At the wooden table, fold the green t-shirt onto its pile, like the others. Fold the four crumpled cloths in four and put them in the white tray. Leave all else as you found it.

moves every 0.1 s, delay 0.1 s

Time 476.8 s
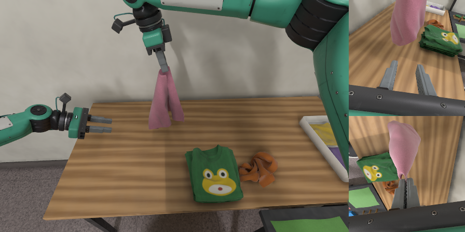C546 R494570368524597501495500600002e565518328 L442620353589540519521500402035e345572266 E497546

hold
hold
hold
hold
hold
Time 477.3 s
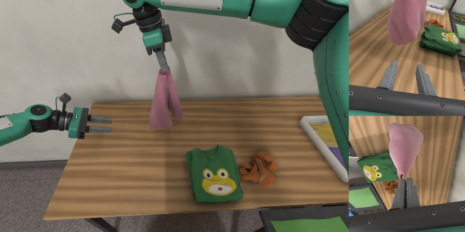C546 R494570368524597501495500600002e565518328 L442620353589540519521500402035e345572266 E497546

hold
hold
hold
hold
hold
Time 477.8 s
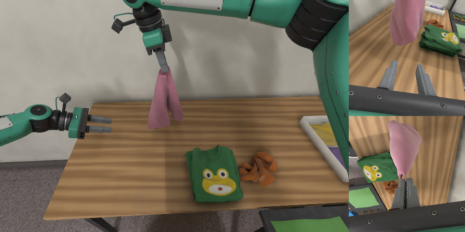C546 R494570368524597501495500600002e565518327 L442620353589540519521500402035e345572266 E497546

hold
hold
hold
hold
hold
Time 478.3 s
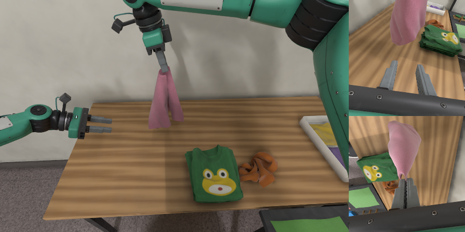C546 R494570368524597501495500600002e565518327 L442620353589540519521500402035e345572266 E497546

hold
hold
hold
hold
hold
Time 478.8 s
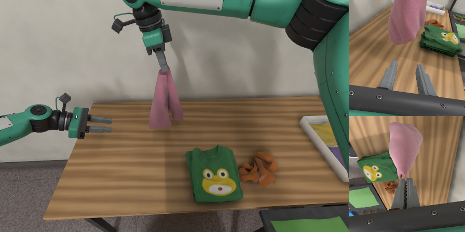C546 R494570368524597501495500600002e565518327 L442620353589540519521500402035e345572266 E497546

hold
hold
hold
hold
hold
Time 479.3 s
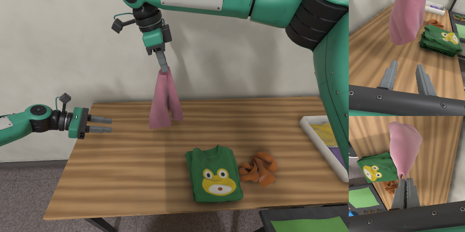C546 R494570368524597501495500600002e565518327 L442620353589540519521500402035e345572266 E497546

hold
hold
hold
hold
hold
R502499498500508501500 L501499499500499500500
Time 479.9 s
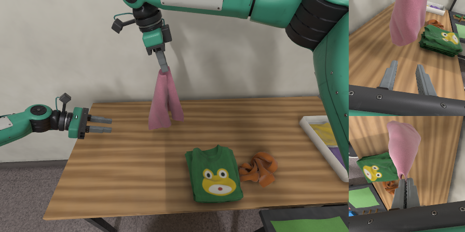C546 R494570368524597501495500600002e565518327 L442620353589540519521500402035e345572266 E497546

R502499498501515502500 L501499498500497499500
R502499499501518502500 L502499497500497499500
R501499499501518502500 L503499497501497499500e499505496
R501499499501519502500e498499500 L503498497501497499500e498506496
R501499499501519502500 L503499496500496499500e499507494
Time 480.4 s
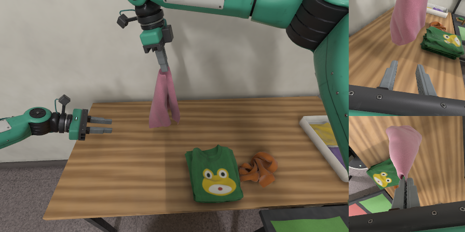C546 R494569368520598496526499597002e566518327 L442619352589539524526500403035e344573264 E497546

R501499498501519502500 L504498495500496500500
R502500498501518502500 L504499494500497500500
R502499499501518502500 L505498495501497499500
R501499499501519502500 L505499494501497499500
R501499499501519502500 L505499493501497499500
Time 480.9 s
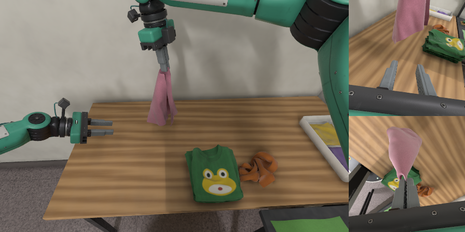C546 R494569368515599492557499582002e568518327 L444619350588537530532500405035e343574261 E497546

R501499498501518502500e503498499 L505499493500497499500
R502499499501518502500 L505499493500497499500
R501499499501519502500 L506499493501497500500
R501499499501519502500 L506499493501496500500
R501499499501518502500 L506499492500496499500
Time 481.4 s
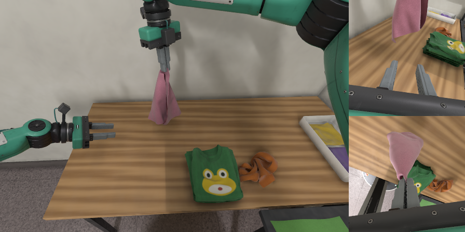C546 R494570368508599489581500559002e570518327 L446619347586536535538501407035e342573258 E497546

R501499498502518502500e504496498 L505499492500497499500
R502499498502519501500 L506499492500497499500
R502498499503519500500 L506499493501497499500
R501499499502519500500 L506499493501497499500
R500499499502518500500 L505499493501497500500e500505496
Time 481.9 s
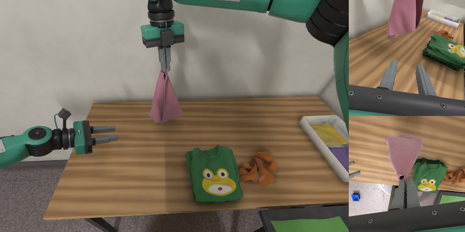C546 R494570368503600491596499528002e573515326 L448620344585534541543500410035e342573256 E497546

R501499499502518500500 L505499493500497500497e500504497
R502499499503519500500 L505499494500497499500e499501498
R502499499503519500500 L506498494501497499500
R502499499502519500500e500494497 L505499494501496499500
R501499499502519500500 L504499494500496499500
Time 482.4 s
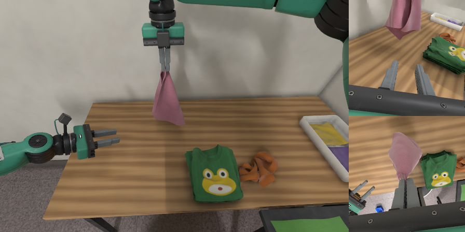C546 R494569368501600494600499495002e574512324 L451619341583533546548500413032e341574254 E497546

R501499499502519500500 L503499495500497499500
R501499499502518500500 L503499496501497500500
R501499499502518500500 L504499496501497500500
R501499498502519500500e499493496 L503498497500497499500
R501499498503519500500 L502499497500497499500
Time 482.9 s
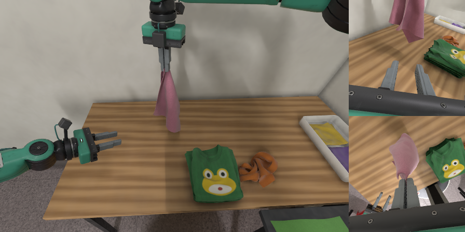C546 R494570368500600498592499461002e574509322 L452619339580531551553500415032e341573253 E497546

R501498499503517500500 L502499497500497499500
R502499499502511500500 L502499498500498500500
R502499499
hold
hold
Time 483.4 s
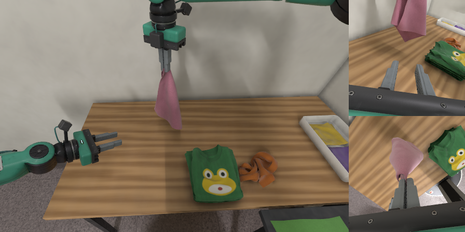C546 R494569368500600500585500447002e574507321 L452619339579531553556499417032e341572253 E497546

hold
hold
hold
hold
hold
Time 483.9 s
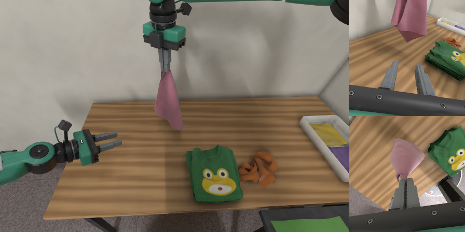C546 R494569368500600500585500447002e574507321 L452619339579531553556499417032e341572253 E497546

hold
hold
hold
hold
hold
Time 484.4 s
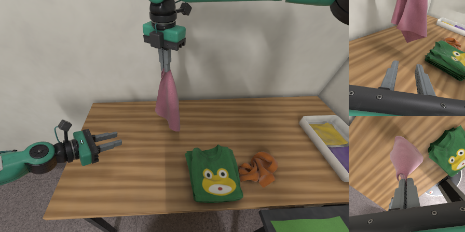C546 R494569368500600500585500447002e574507321 L452619339579531553556499417032e341572253 E497546

hold
hold
hold
hold
hold
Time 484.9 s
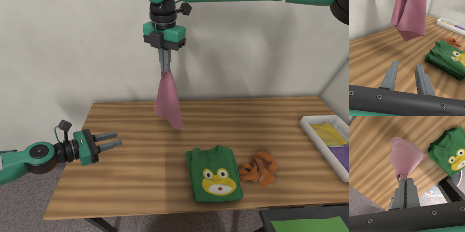C546 R494569368500600500585500447002e574507321 L452619339579531553556499417032e341572253 E497546

hold
hold
hold
hold
hold
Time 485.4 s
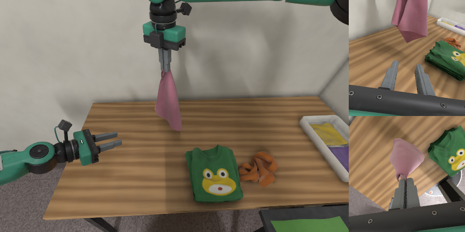C546 R494569368500600500585500447002e574507321 L452619339579531553556499417032e341572253 E497546

hold
hold
hold
hold
hold
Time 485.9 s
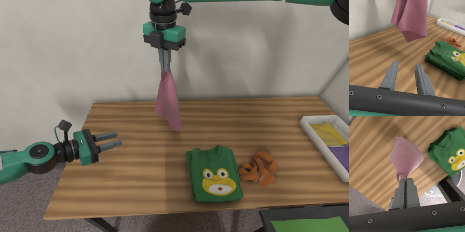C546 R494569368500600500585500447002e574507321 L452619339579531553556499417032e341572253 E497546

hold
hold
hold
hold
hold
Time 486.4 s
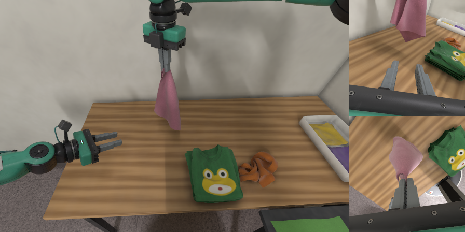C546 R494569368500600500585500447002e574507321 L452619339579531553556499417032e341572253 E497546

hold
hold
hold
hold
hold
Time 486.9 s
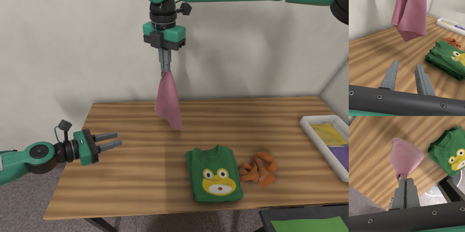C546 R494569368500600500585500447002e574507321 L452619339579531553556499417032e341572253 E497546

hold
hold
hold
hold
hold
hold
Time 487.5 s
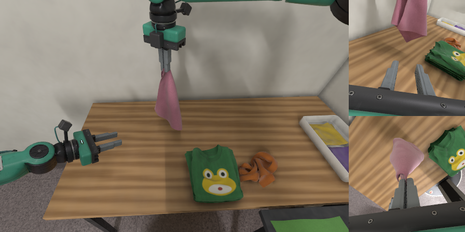C546 R494569368500600500585500447002e574507321 L452619339579531553556499417032e341572253 E497546

hold
hold
hold
hold
hold
R501499499496499502500
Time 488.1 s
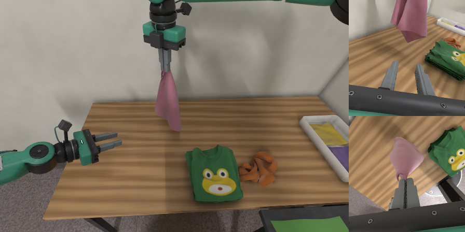C546 R494569368500600500585500447002e574507321 L452619339579531553556499417032e341572253 E497546

R501499499492497504500
R502500499490496506500
R502500499490496506500
R501499499490496505500
R500499498490496504500
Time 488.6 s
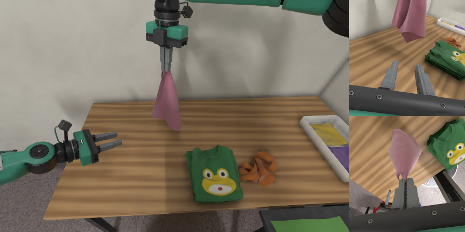C546 R494569368492599486588500452002e576514325 L452619339579531553556499417032e341572253 E497546

R500499498491496505500e496512506
R501499498491496505500
R502499499490497505500
R502500499490496505500
R501500499491496505500
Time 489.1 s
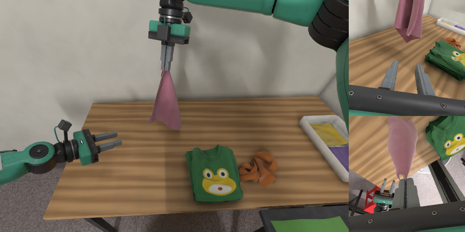C546 R494569368485594468591500458002e575521328 L452619339579531553556499417032e341572253 E497546

R501499498491496505500
R501499498494498503500
L501499499
hold
hold
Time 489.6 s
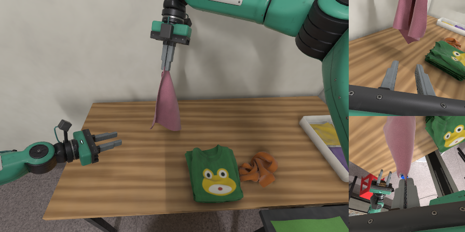C546 R494569368482589458592501462002e574524329 L452619338579531553556499417032e341572253 E497546

hold
hold
hold
hold
hold
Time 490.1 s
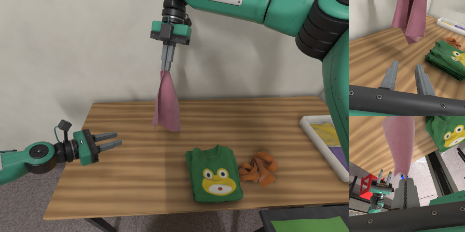C546 R494569368482589458592501462002e574524329 L452619338579531553556499417032e341572253 E497546

hold
hold
hold
hold
hold
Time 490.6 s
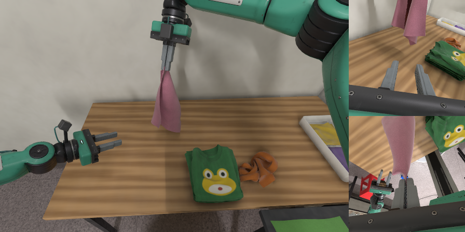C546 R494569368482589458592501462002e574524329 L452619338579531553556499417032e341572253 E497546

hold
hold
hold
hold
hold
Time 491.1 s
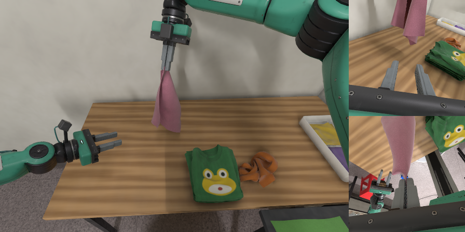C546 R494569368482589458592501462002e574524329 L452619339579531553556499417032e341572253 E497546

hold
hold
hold
hold
hold
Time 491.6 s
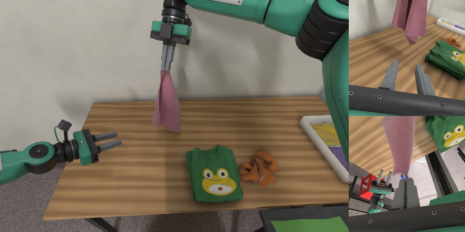C546 R494569368482589458592501462002e574524329 L452619339579531553556499417032e341572253 E497546

hold
hold
hold
hold
hold
